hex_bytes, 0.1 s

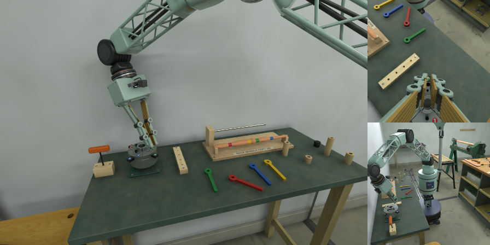R -140 326 584, 31 92 -25, -63 0 -78, 8. Base. Camera 1325, -2 40 92, 100 4 0

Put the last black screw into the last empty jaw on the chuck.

7C68087F1800800800F43800800800
